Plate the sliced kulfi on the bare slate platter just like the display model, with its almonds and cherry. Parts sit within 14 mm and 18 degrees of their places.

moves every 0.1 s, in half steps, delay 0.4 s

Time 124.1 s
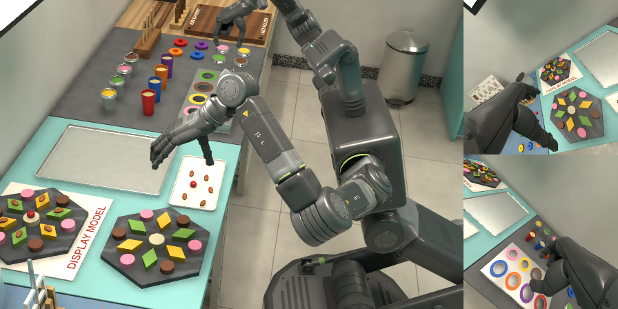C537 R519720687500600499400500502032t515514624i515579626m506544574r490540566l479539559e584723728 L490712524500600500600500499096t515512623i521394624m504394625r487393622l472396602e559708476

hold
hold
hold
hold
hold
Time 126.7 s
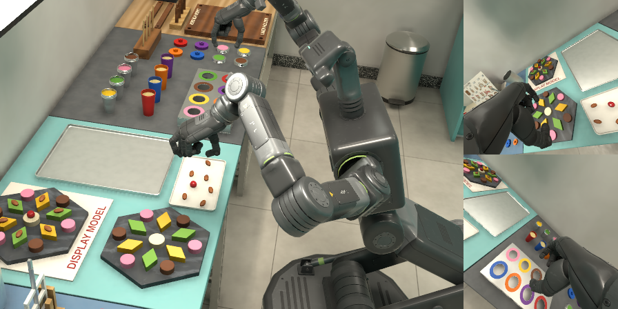C537 R518721686501600500400501502032t515514624i515579626m506544574r490540566l479539559e583723728 L497730553500600499600500506033t516485612i515419616m506456574r490460566l478461559e551706483

L520588567502496500500t500500501i501502498m500501500r500500501
L519590561500494500500m500500499r500500499l500500499e452520560
L518594553500494500500t500501499i500499500m500500501r500500501l500500501e456522559
L515592542500494500500t500498498i500501499m500499500r500500499l500500499e461530552
L510582530502494500500m500500498r500500498l500500499e468534544
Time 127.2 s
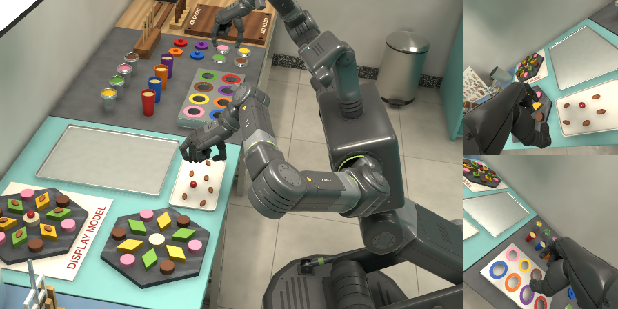C537 R517721686501600500400501502032t515514624i515579626m506544574r490540566l479539559e583723728 L503751573500600500599500511030t515484609i515422610m506457573r490460565l479461559e540706496

L508564519502494500500t500500498i500500498m500500501r500500501l500500501
L505540509t501500500i500500499m500500501r500500501l500500501
L504522501t500501499i500499499m500500502r500500502
L500506498
hold
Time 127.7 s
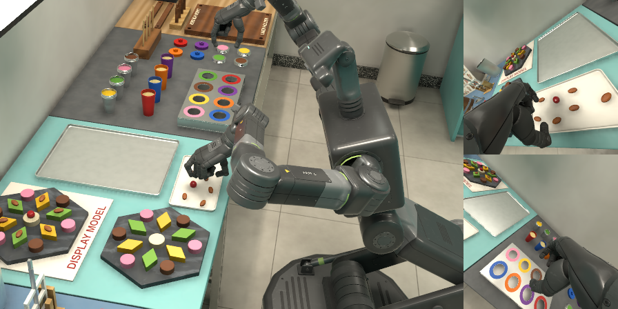C537 R517720686501600500400501502032t515514624i515579626m506544574r490540566l479539559e583723728 L506774585500600500599500516029t515483608i516423609m506456572r490460564l479461558e529713510

hold
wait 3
L502496496
hold
hold
hold
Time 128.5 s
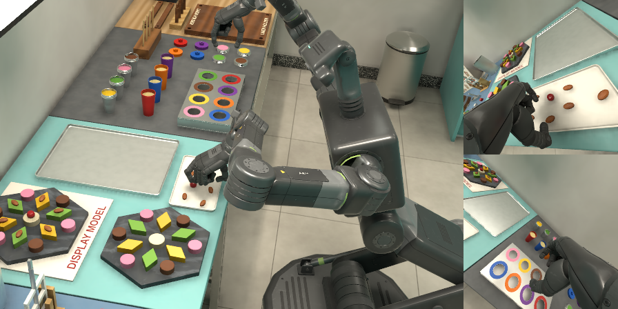C537 R518721686501600500400501502032t515514624i515579626m506544574r490540566l479539559e583723728 L506778586500600500599500517030t516484607i516422608m506457574r490460566l479461559e527716512

L502518496t501496500i501504500
L502536496i501505500
L502542496t501496500i501505500
L500530498t500496500i500505500
L500516498i500505500
L498504498i500505500
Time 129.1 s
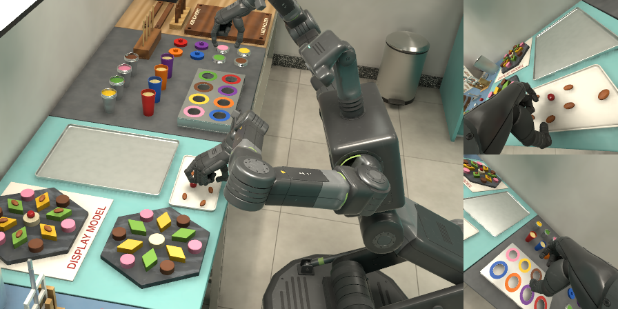C537 R518720686501600500400501502032t515514624i515579626m506544574r490540566l479539559e583723728 L506779586500600500599500517029t516484607i516422608m506457574r490460566l479461559e527717512

L496502498t501498500i501505500
L496502498t501498500i501505500
L496502498t501496500i501505500
L496502498i500505500
L496502498t500496500i500505500
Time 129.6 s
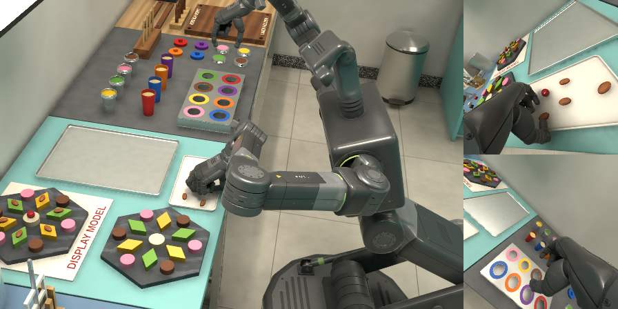C537 R518720686501600500400501502032t515514624i515579626m506544574r490540566l479539559e583723728 L506786585500600500599500517019t516478607i517431608m506457574r490460566l479461559e526721512

L496502498t500496500i500505500
Lt501496500i501505500
Lt501496500i501505500
Lt501495500i501505500
L502500498i500505500
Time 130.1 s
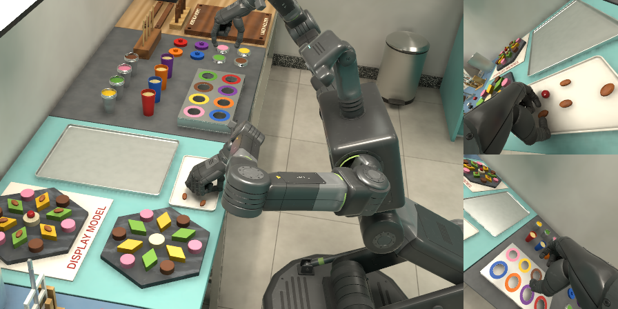C537 R518721686501600500400501502032t515514624i515579626m506544574r490540566l479539559e583723728 L505787585500600500599500517012t517474607i518438608m506457574r490460566l479461559e526722512

Lt500497499i500503500
L502496498t500499498i500502498r500500499
L502480496m500500497r500500497l500499498e504484499
L501458492500496500500l501500497e509472493
L496440471500486500500m500500497r500500497l501500497e517468480
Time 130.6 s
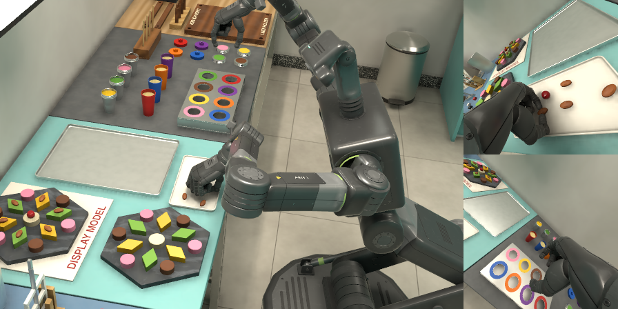C537 R518721686501600500400501502032t515514624i515579626m506544574r490540566l479539559e583723728 L504787585500600500599500517003t518469607i519444608m506457574r490460566l479461559e526722512

L489436444500476500500m500500497r500499498l500500498e525470461
L481456415500472500500e534480442
L477480398500470500500
L476496390500470500500
L476498390500470500500
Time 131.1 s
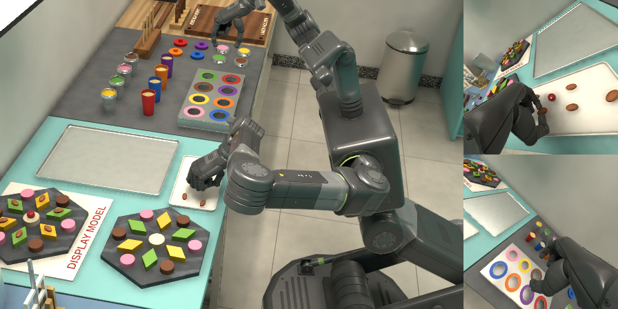C537 R518720686501600500400501502032t515514624i515579626m506544574r490540566l479539559e583723728 L504780583500600500598500521003t518468606i519444607m506457571r490460563l479461557e527717510

L475498392498472500500e542512437
L475498394498472500500e544510441
L473496392500470500500e545510445
L475498392500470500500
L477500396498470502500
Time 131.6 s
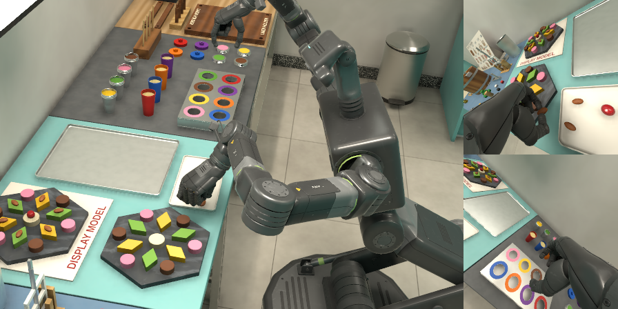C537 R517721686501600500400501502032t515514624i515579626m506544574r490540566l479539559e583723728 L498774558500600501589499546003t518468606i519444607m506456569r490459562l478460556e537717492

L478502404498472502500
L485512428500478500500
L490520454500486500500
L497520479
L499512492e500496502
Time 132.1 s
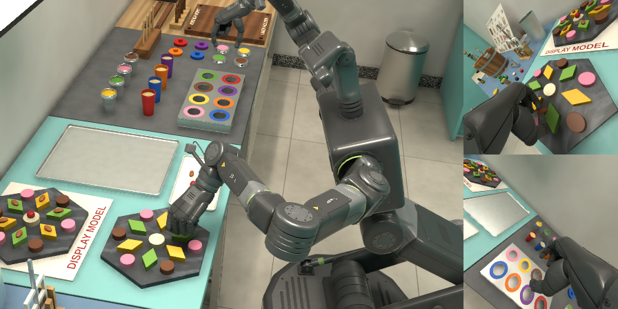C537 R517720686501600500400501502032t515514624i515579626m506544574r490540566l479539559e583723728 L491774531500600500574500567003t518468606i519444607m506456569r490459562l478460556e549721478

L502504498e500494502
L502498500500498502500
hold
L500498500500500500500
L502498500
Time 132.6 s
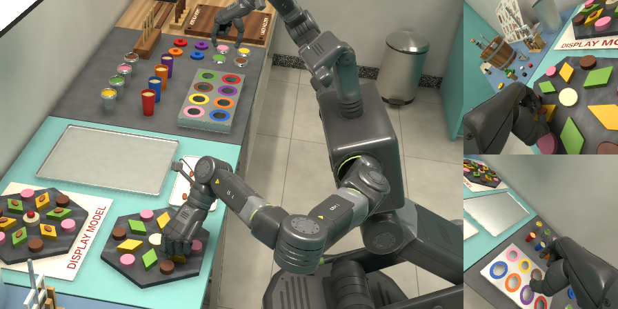C537 R517720686501600500400501502032t515514624i515579626m506544574r490540566l479539559e583723728 L488779520500600500566499575003t518468606i519444607m506456569r490459562l478460556e552724475

hold
hold
hold
L502498500
hold
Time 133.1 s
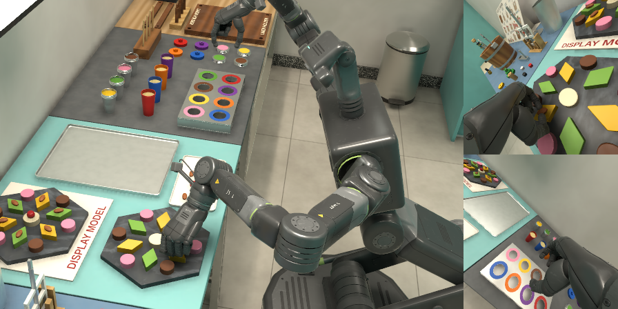C537 R518720686501600500400501502032t515514624i515579626m506544574r490540566l479539559e583723728 L488779520500600500566500575003t518468606i519444607m506456569r490459562l478460556e552723475

hold
L502502500i500501500r500500499
L502506500i500501500r500500499
Lt500501500i500499500r500500501
Lt500502500i500498499r500500501
Lt500503500i500497499
L502494500t500504500i500497500
L502480502t499506500i498491500m500500502r500500501l500500502
L504466513t499504500r500500502
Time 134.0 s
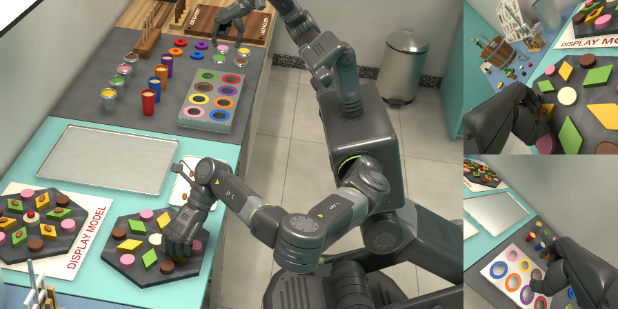C537 R518720686501600500400501502032t515514624i515579626m506544574r490540566l479539559e583723728 L488780520500600500566500575003t518468606i519444608m506456569r490459561l478460556e551724475

L510470546500506500500t500501500i499493500m500500502l501501502
L518484583500514500500m500500504r500500502l501500502
L521494603500518500500r500500502e451480552
L522496612500518500500e448476560
L524498612500518500500r500501501l500500501e447480566
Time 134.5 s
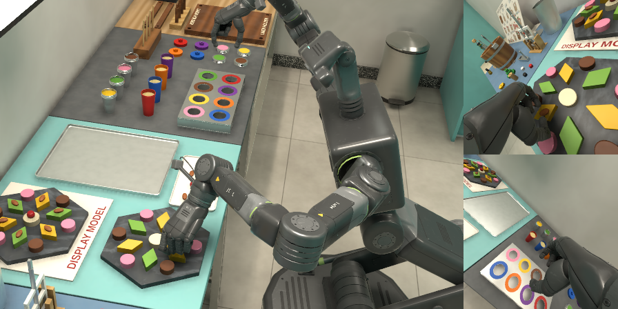C537 R518720686501600500400501502032t515514624i515579626m506544574r490540566l479539559e583723728 L488776521500600500566500575014t517475606i518435607m506457570r490459563l478460557e551722476

L524498612500518500500e447488572
L522498610500518500500e450488578
L522498612502518500500e453490583
L524498610502518500500e459490586
L524498610502518500500e463494588
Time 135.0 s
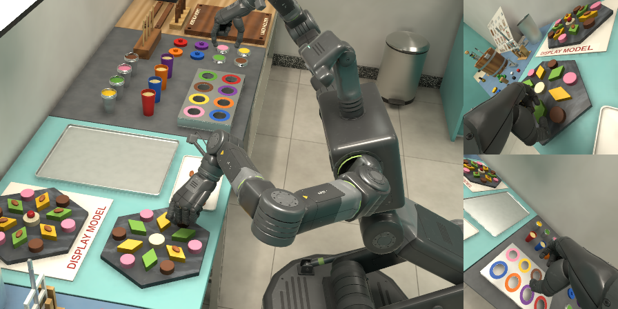C537 R518720686501600500400501502032t515514624i515579626m506544574r490540566l479539559e583723728 L493774546500600500576500565015t518474606i517432607m506457574r490459566l479461559e539717489

L524498610500520500500e468494595
L522498612500520500500e474494595
L522496612502518500500
L523500608502518498500
L523500604502518500500
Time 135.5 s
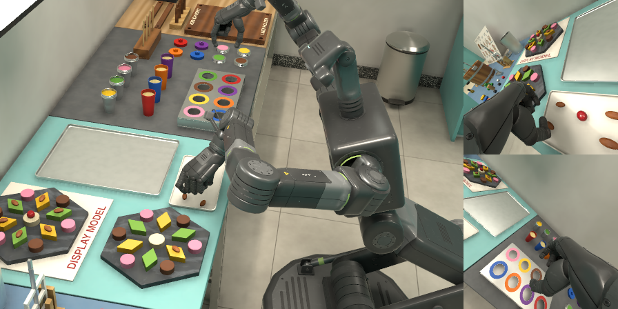C537 R518721686501600500400501502032t515514624i515579626m506544574r490540566l479539559e583723728 L499775575500600500585500552015t518474606i517432607m506457574r490460566l479461560e528714511

L522502598502518500500e497502586
L518506581502520500500
L513512556500518500500
L507514527
L503510508502504500500
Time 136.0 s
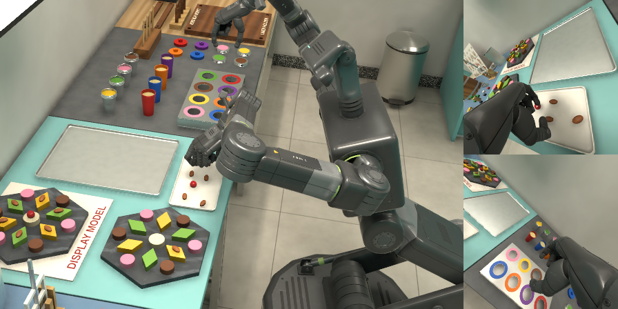C537 R518721686501600500400501502032t515514624i515579626m506544574r490540566l479539559e583723728 L504775604500600500593500537015t518474606i517432607m506457574r490460566l479461560e523714535

hold
hold
hold
hold
hold
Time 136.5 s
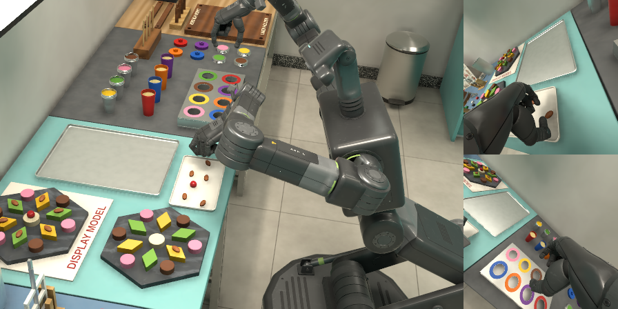C537 R517721686501600500400501502032t515514624i515579626m506544574r490540566l479539559e583723728 L507778617501600500596499526015t518474606i517432607m506457574r490460566l479461560e523716546

L501498496
hold
hold
hold
L501520496t500495500i501505500
L501542496
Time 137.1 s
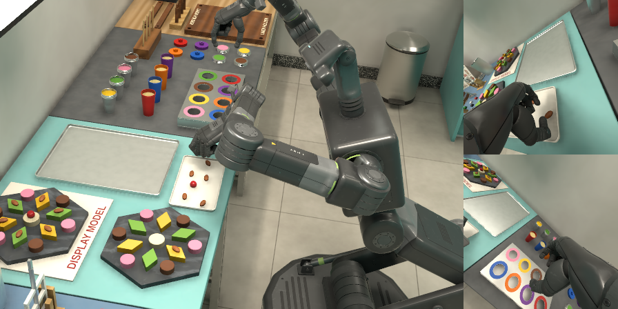C537 R518721686501600500400501502032t515514624i515579626m506544574r490540566l479539559e583723728 L507778617501600500597499526015t518474606i517432607m506457574r490460566l479461560e523716546

L501548496
L500534498i500505500
L502518498t500499500e496522503
Lt500498500i500504500
Lt500497501i501504501
Lt500496500i501504500
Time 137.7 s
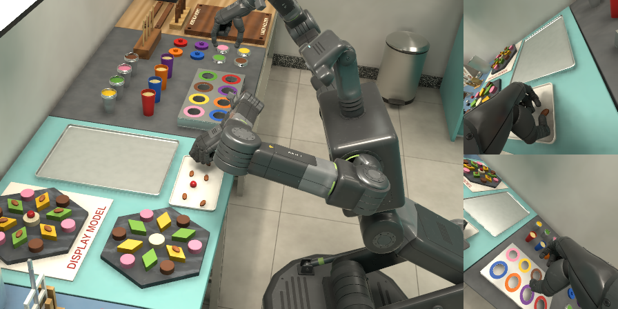C537 R517721686501600500400501502032t515514624i515579626m506544574r490540566l479539559e583723728 L507785617501600500597499526008t518470606i518437607m506457574r490460566l479461560e522720546

Li501505500
L502496498t500500499i500501499
L502480498t500499499i500501499m500500498r500499498l500500498
L499460494t500498499i500502499m500500497r500500497
L487442474500494502500t500497499m500500497l500500497
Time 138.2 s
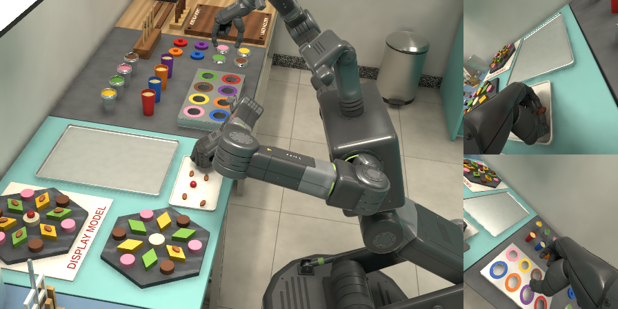C537 R518720686501600500400501502032t515514624i515579626m506544574r490540566l479539559e583723728 L507787617500600500597500526003t518467607i519442608m506457574r490460566l479461560e521723546

L474436450500488502500m500500497r500500497
L461456429500484500500m500500497l500499498
L450478413500484500500e505490430
L447494407500484500500e505500426
L447496407500484500500e509500431
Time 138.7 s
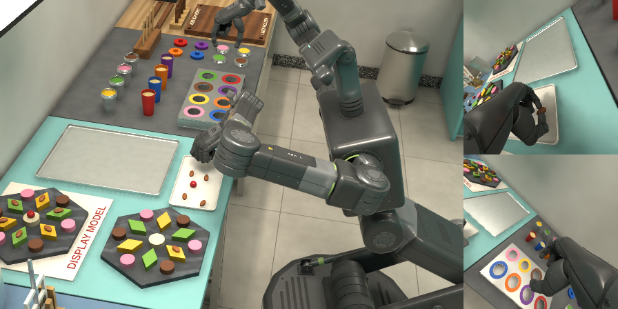C537 R518721686501600500400501502032t515514624i515579626m506544574r490540566l479539559e583723728 L506780615500600500596500527002t517467606i519443608m506457571r490460563l479461558e522719544

L448498405500484500500
L448496405500482500500
L447498407500484500500
L447498407500484500500e517504444
L448500405500484500500
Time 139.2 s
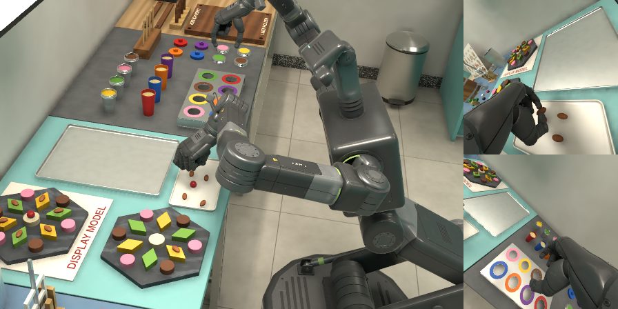C537 R517721686501600500400501502032t515514624i515579626m506544574r490540566l479539559e583723728 L493775594500600500591500541002t517466606i519443608m506457568r490460561l478460556e523717525

L448498405498484502500
L447498407498484502500
L447498407500484500500
L449500409500484500500e514506470
L454502418500484502500
